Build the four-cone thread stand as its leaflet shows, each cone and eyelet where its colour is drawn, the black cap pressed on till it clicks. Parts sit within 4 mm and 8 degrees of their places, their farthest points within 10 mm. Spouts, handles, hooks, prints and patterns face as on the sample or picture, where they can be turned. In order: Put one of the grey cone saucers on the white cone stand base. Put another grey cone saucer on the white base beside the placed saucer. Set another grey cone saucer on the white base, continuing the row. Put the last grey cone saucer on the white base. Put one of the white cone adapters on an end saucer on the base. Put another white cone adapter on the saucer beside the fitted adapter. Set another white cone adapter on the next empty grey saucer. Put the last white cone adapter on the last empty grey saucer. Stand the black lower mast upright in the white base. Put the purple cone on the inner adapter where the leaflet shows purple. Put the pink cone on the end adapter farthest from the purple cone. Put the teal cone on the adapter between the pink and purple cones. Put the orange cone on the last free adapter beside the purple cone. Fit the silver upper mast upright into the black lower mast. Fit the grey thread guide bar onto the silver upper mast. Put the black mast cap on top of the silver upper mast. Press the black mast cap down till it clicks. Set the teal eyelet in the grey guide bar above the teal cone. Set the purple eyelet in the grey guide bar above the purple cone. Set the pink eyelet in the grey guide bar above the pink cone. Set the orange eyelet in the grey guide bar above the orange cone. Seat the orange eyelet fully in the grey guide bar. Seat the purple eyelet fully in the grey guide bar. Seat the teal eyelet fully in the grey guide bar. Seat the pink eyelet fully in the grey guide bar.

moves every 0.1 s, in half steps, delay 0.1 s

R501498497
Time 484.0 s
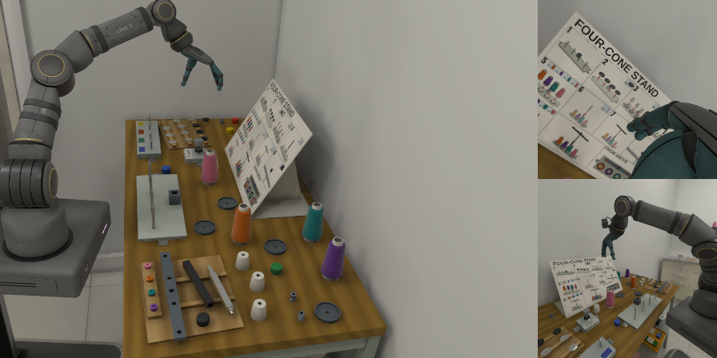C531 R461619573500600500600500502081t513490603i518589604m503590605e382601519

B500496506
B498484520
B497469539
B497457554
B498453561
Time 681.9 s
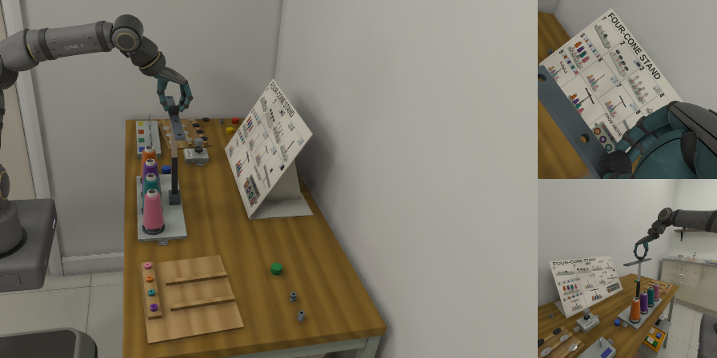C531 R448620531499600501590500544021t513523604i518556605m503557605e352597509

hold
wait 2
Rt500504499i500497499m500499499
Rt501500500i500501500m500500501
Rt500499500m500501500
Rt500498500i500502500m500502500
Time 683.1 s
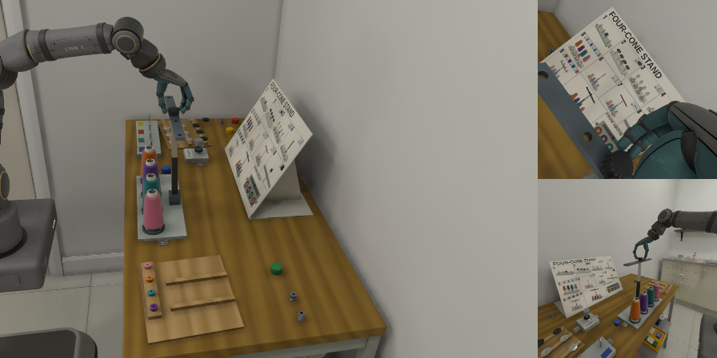C531 R448621531499600501590500544034t512516605i518563605m503563605e352597509

hold
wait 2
Rt501495500i500504500m500505500
R502502499501500497500t501490500i500510500m500510500
R504508500503502494500t500485500i500515500m500515500
R504514500503506489500t500486500i500513500m500513500
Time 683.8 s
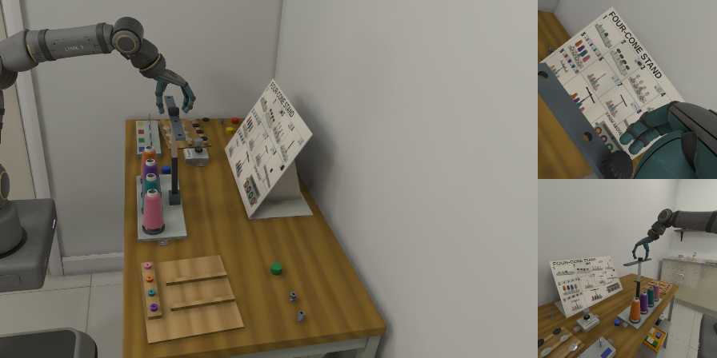C531 R448621531500600501590500544049t513509605i518570605m503570605e352597509

R505518502505510484500
R508524502506512478500
R509530504510514472500
R512536505510516469500
R511538503511518466500
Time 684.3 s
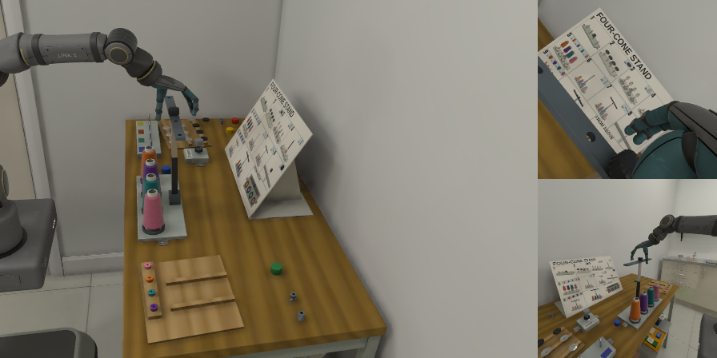C531 R450625532512599505592487538076t513495605i518583605m503583605e345598511

R511536503510518469500
R508532502510516472500
R508528502508514477500
R507520501505510484500
R504514500503506489500
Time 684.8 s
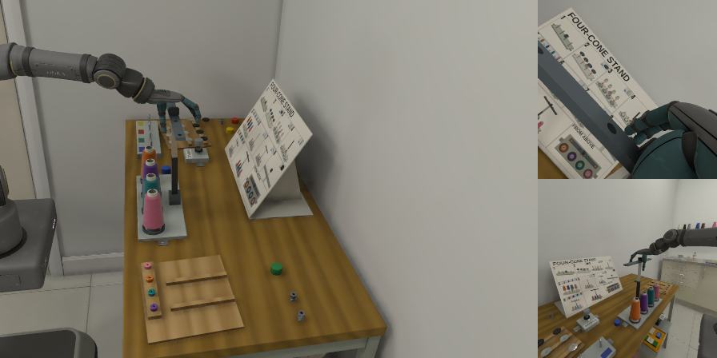C531 R453632533534594509590465525076t513495605i518583605m503583605e336601514

R503512501
R503516501501502497500
R502520499
R502520499
R502518499
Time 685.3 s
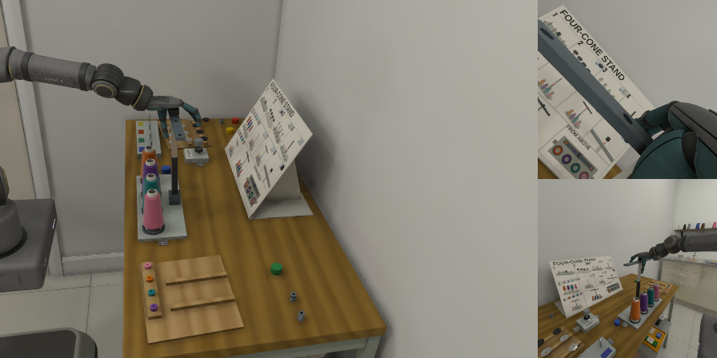C531 R453636534539592509589460522076t513495605i518583605m503583605e334601514

R503520498
R503522498e503498496
R503524498e503498496
R503526498e502498495
Re501496493
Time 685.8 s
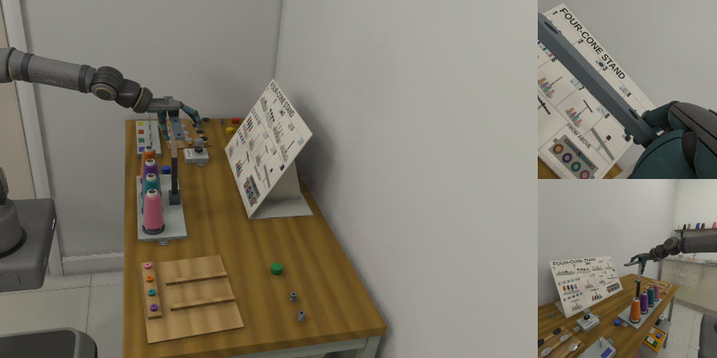C531 R453637533539591509589460521076t513495605i518583605m503583605e335601514

hold
hold
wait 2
Re503484476
Re504478466
R504520503502498499500
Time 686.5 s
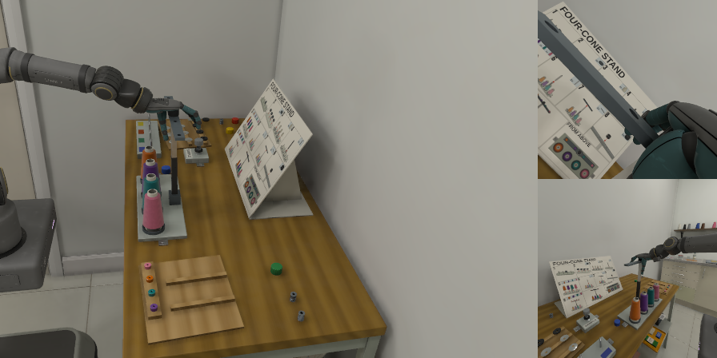C531 R453637533539592509589460521076t513495605i518583605m503583605e335602514

R504510503
R504502503
R503494501
R499484498
R494474497
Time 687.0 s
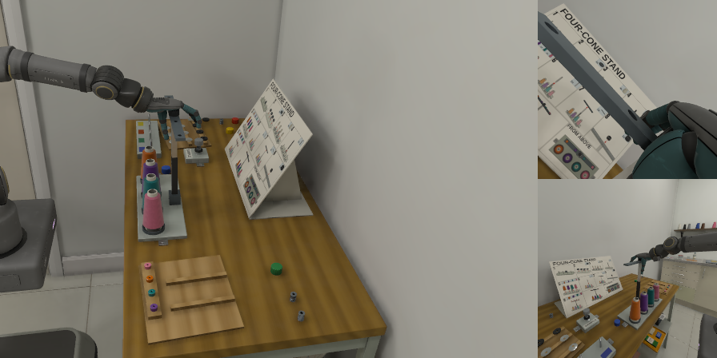C531 R453636534539592510589460522076t513495605i518583605m503583605e335600511

R485458494
R478442494
R472428490
R469422490
R472418490498500501500t500505500i500494500m501494500
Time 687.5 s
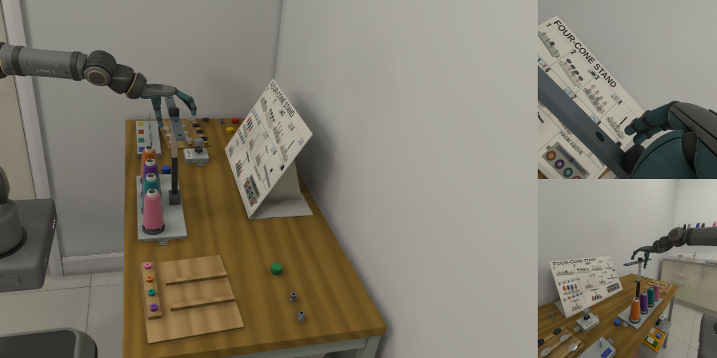C531 R449625533539591510589459522076t513495605i518583605m503583605e331601513

R481414490499500503500t500511500i500489500m501489500
R490408483498498505500i500489500m500488500
R499404466499496507500t500509500i500489500m500488500
R505410440498494508500t500509500i500489500m500488500
R510424410498494508500t500509500i500489500m500488500
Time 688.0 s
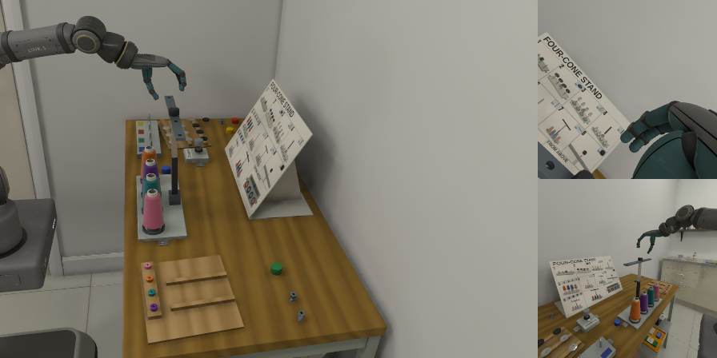C531 R446607529537593510590462523051t513506605i518570606m503569605e332601513

R510444387496494509500t500509500i500495500m500495500
R511466371496494509500t500509500i500495500m500495500
R511482363498494508500t500502499i500495499
R514494360498494508500t500506499i500492499m500495499e539478455
R514498360499494510500t500501500i500499500m500499500e549484464
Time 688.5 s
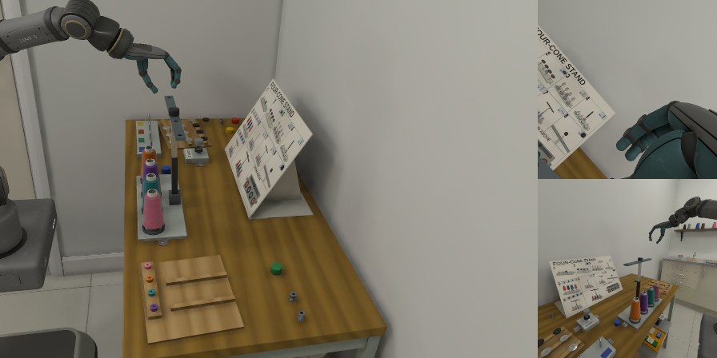C531 R447597505530595509590468528029t513517605i518559605m504559605e340595503

R514500360498494508500t500506499i500498499m500499499e557486466
R511500359498494508500t500501500i500503500m500501500e560488460
R511500359498496508500m500501500e558488445
R511502359496496509500i500502501e553488423
R510504362496496509500
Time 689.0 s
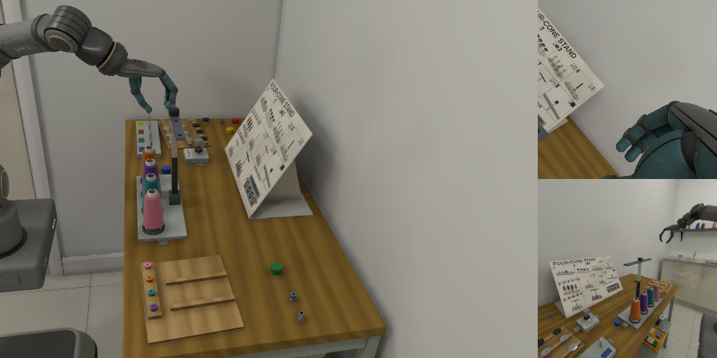C531 R449597476524597509591474533025t513520604i518559605m504558605e351592494

R509516364496494509500
R509530372498494508500
R509552385498494508500
R509574406496494509500
R510592431495494507500
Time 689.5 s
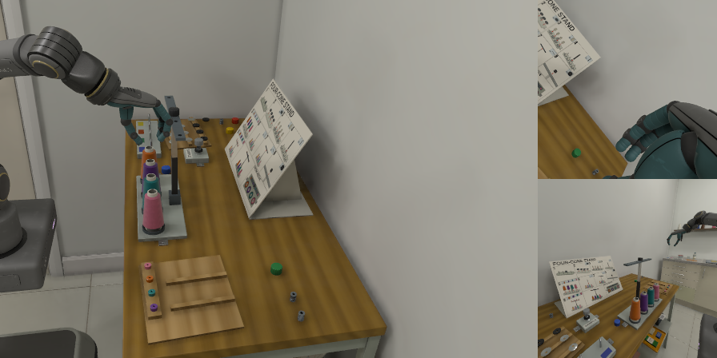C531 R451603449517598508591481537026t513520604i518559606m504559605e356591470

R506604453495494507500e502506478
R503610473495494507500e500502496
R502614487495496507500
R502614495497496506500
R501614497497496506500
